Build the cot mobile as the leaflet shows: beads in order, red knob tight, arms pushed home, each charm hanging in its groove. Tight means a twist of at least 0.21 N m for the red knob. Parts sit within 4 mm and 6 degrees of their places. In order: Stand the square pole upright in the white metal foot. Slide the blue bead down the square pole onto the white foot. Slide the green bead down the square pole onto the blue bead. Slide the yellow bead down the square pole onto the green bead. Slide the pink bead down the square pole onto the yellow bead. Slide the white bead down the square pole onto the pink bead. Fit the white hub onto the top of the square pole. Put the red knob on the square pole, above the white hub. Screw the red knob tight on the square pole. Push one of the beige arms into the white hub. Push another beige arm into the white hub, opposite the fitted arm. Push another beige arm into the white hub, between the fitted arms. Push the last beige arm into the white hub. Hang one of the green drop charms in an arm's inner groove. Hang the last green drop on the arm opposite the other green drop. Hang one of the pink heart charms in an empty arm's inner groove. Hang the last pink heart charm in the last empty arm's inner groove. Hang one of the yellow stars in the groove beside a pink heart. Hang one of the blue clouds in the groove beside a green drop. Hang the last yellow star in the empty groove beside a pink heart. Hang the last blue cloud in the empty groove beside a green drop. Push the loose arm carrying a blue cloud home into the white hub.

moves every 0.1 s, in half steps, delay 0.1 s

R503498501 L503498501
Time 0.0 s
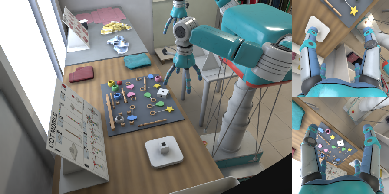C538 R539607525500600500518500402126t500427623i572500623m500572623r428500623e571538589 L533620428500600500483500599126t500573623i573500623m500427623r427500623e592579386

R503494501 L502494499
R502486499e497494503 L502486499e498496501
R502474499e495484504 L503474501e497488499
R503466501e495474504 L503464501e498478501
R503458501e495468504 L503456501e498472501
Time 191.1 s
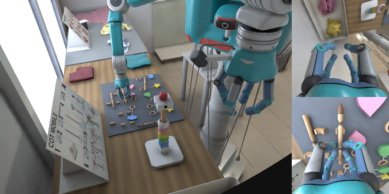C538 R461683487500600499587500450020t500484623i517500623m500517623r483500623e464567525 L545567328500600500426500568030t500522623i522500623m500478623r478500623e607530361

Rt500505500i495500500m500495500r505500500
Rt500499500i499500500m500499500r505500500
Rt500504498i494500497m500494497r505500497
Rt500510495i485500492m500485492r513500493
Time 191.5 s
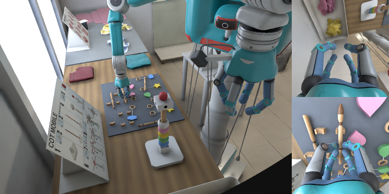C538 R461683487500600499587500450016t500486624i515500624m500515624r486500624e464567525 L545567328500600500426500568030t500522623i522500623m500478623r478500623e607530361

Rt500516491i478500486m500478486r520500486
Rt500515491i478500486m500478486r520500487
Ri480500487
Ri481500488m500481488
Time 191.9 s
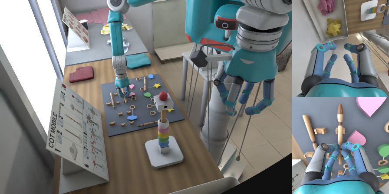C538 R461683487500600499587500450009t500489622i511500622m500511622r489500622e464567525 L545567328500600500426500568030t500522623i522500623m500478623r478500623e607530361

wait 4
R500500500
hold
hold
hold
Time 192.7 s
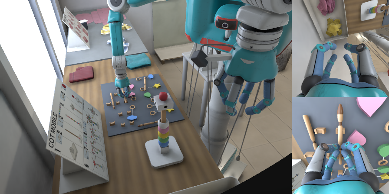C538 R461683487500600499587500450009t500489622i511500622m500511622r489500622e464567525 L545567328500600500426500568030t500522623i522500623m500478623r478500623e607530361

R502480499
R503458497500498500500
R508436487500494500500
R518420473500486500500
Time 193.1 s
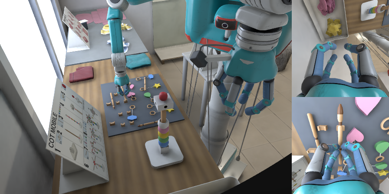C538 R461677486500600500587500451009t500489622i511500622m500511622r489500622e464564526 L545567328500600500426500568030t500522623i522500623m500478623r478500623e607530361

R530414452500476500500
R539416434500468500500e495452468
R542416424500462500500
R545418421502460499500
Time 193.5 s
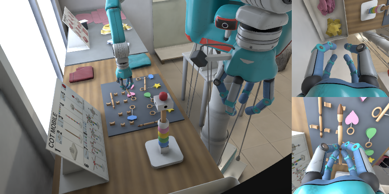C538 R468659474500600499595500470009t500489622i511500622m500511622r489500622e463553525 L545567328500600500426500568030t500522623i522500623m500478623r478500623e607530361

R545420421502462499500
R545418421500462500500
R544418424499462498500
R544420424500462500500e511460446
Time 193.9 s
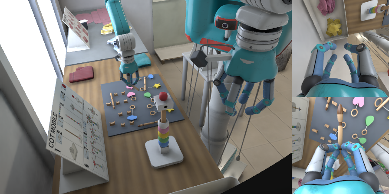C538 R477641457500600500600500500009t500489622i511500622m500511622r489500622e463544514 L545567328500600500426500568030t500522623i522500623m500478623r478500623e607530361

R545420421500462500500e515460440
R546420423500462500500e518466441
R544418424500462500500e521466444
R544418424500462500500
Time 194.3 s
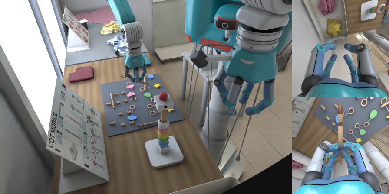C538 R487624439500600500596501529009t500489622i511500622m500511622r489500622e466536502 L545567328500600500426500568030t500522623i522500623m500478623r478500623e607530361

R543420422500462500500
R540422419500462500500
R530434414500460500500
R514448404500460500500i481499489m500481489r518499489
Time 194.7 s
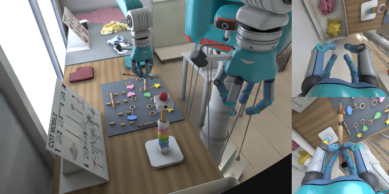C538 R496607421500600500583500556009t500489622i511500622m500511622r489500622e472530489 L545567328500600500426500568030t500522623i522500623m500478623r478500623e607530362

R493468399500462500500
R476486394500462500500
R471506404498466501500i482499488r519499488
R471518415498470501500i482499488m500481488r519499488
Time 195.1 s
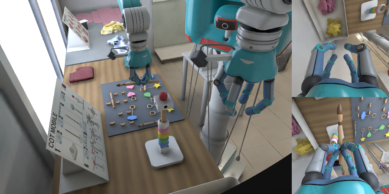C538 R493602399500600500564499577008t500490622i511500622m500511622r489500622e482533472 L545567328500600500426500568030t500522623i522500623m500478623r478500623e607530361

R476534436498478501500i482499488r519499488
R486556460499486503500i482499488r519499488
R491560480499492503500i482499488r519499488
R496548493i482499488r519499488
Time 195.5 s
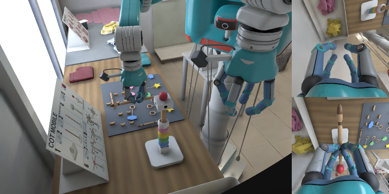C538 R489612386500600500551499586008t500490622i511500622m500511622r489500622e494545459 L545567328500600500426500568030t500522623i522500623m500478623r478500623e607530361

R498528501i482499488r519499488
R501510502i482499488r519499488
Ri482499488r519499488
Ri482499488r519499488
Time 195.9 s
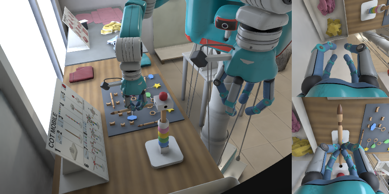C538 R489617386500600500551500586008t500490622i511500622m500511622r489500622e497550457 L545567328500600500426500568030t500522623i522500623m500478623r478500623e607530362

Ri481499488r519499488
Ri481499488r519499488
Ri481499488r519499488
R508494506500502500500i481498488r519498488
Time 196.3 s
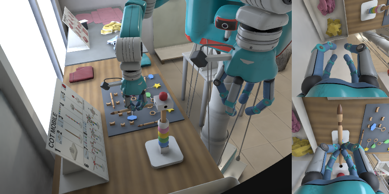C538 R489617386500600500551500586008t500490622i511500622m500511622r489500622e497550457 L545567328500600500426500568030t500522623i522500623m500478623r478500623e607530361

R513492508i481498488r519498488
R513492508500502500500i481498488r519498488
R513494506i481498488r519498488
R514496504i481498488r519498488
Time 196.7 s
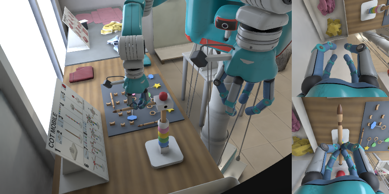C538 R491616387500600500552500585008t500490622i511500622m500511622r489500622e495548458 L545567328500600500426500568030t500522623i522500623m500478623r478500623e607530362

R514498504i481498488r519498488
R515498506i481498488r519498488
R513496506i481498488r519498488
Ri481498488r519498488
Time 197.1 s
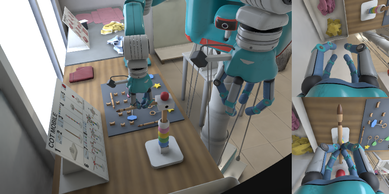C538 R494617387500600500552500585008t500490622i511500622m500511622r489500622e494548459 L545567328500600500426500568030t500522623i522500623m500478623r478500623e607530362

Ri481498488m499481488r519498488
Ri481498488m499481488r519498488
Ri481498488m499481488r519498488
Ri481498488m499481488r519498488
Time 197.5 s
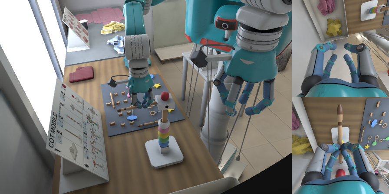C538 R494616387500600500552500585008t500490622i511500622m500511622r489500622e494547459 L545567328500600500426500568030t500522623i522500623m500478623r478500623e607530362

Ri481498488m499481488r519498488
R503496503i481498488m499481488r519498488
Ri481498488m499481488r519498488
R503496501i481498488m499481488r519498488
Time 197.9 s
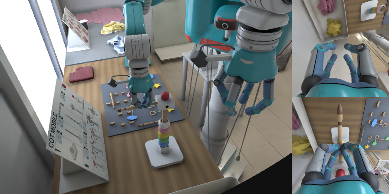C538 R494616388500600500552500585008t500490622i511500622m500511622r489500622e494547459 L545567328500600500426500568030t500522623i522500623m500478623r478500623e607530361

Ri481498488m499481488r519498488
Ri481498488m499481488r519498488
Ri481498488m499481488r519498488
R505496502501500497500i481498488m499481488r519498488
